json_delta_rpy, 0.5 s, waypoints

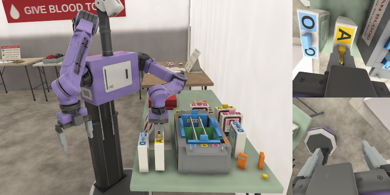R 375 -406 323, 0 0 -100, 0 -100 0, 94. L 449 -26 198, 0 1 -100, 77 64 0, 14. Base. Camera 1016 -671 724, -66 66 -36, 72 69 -5

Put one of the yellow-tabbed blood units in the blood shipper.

{"right": {"position": {"x": -1.3, "y": 0.1, "z": 0.2}, "rotation": {"roll": 0.0, "pitch": -0.1, "yaw": 0.0}}, "left": {"position": {"x": 7.2, "y": 10.4, "z": 135.7}, "rotation": {"roll": -0.2, "pitch": -0.4, "yaw": 0.0}, "grip": 0.00}}
